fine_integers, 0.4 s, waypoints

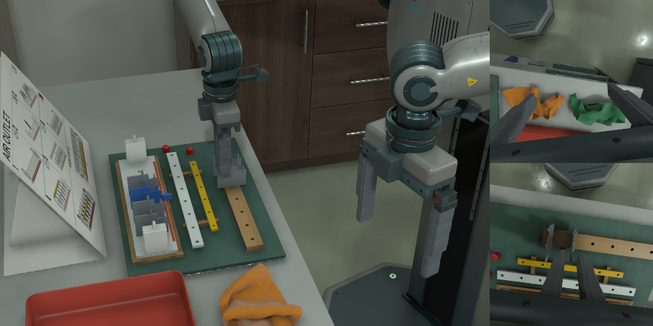R 507 -154 86, 0 0 -100, 30 96 0, 20. L 521 373 278, 0 0 -100, 0 100 0, 128. Base. Camera 1111 943 958, -42 -71 -57, -86 52 0
50739,-15409,8586,4705,31051,37,2030,52113,37296,27788,19,-31411,15,12800,0,0,0

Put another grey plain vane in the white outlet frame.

50792,-15343,6705,4706,31061,25,2030,52106,37281,27795,20,-31419,4,12800,3,8,2
